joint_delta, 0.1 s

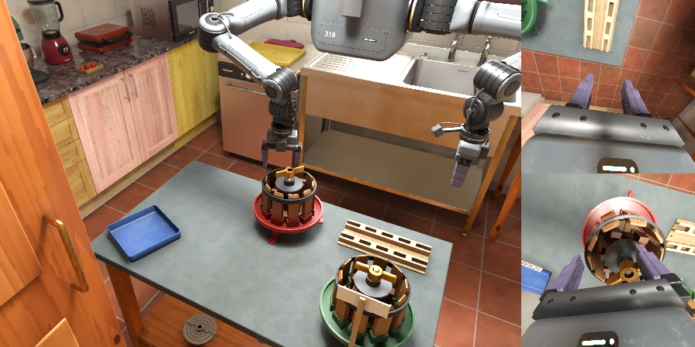R joints 81 24 -107 104 -71 -13 147, 403 -88 1018, 1 0 -100, -38 93 0, 94. L joints 103 85 -118 123 -77 -7 -142, 327 423 1101, 0 0 -100, -100 -1 0, 51. Torso joints 773. Base. Camera 1364 364 1731, -72 -39 -58, -48 88 0

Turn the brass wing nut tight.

R498448511427495523483501 L500500500500500501500500 B500500500
